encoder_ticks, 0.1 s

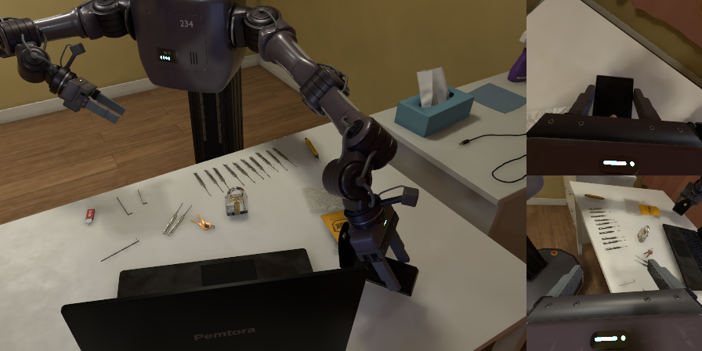R joints 71 62 -57 120 -62 36 -144, 393 -58 184, -15 81 -57, 85 40 34, 110. L joints 73 45 -35 34 -65 -70 -57, 626 632 82, 11 55 -83, 98 -20 0, 64. Torso joints 549. Camera 1241 543 725, -77 -21 -60, -26 96 0
2857,2757,1395,3418,1340,2454,411,110,2873,2554,1654,2430,1312,1250,1395,64,549

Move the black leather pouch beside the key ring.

2856,2757,1395,3418,1340,2454,411,110,2837,2585,1663,2554,1229,1324,1367,56,549
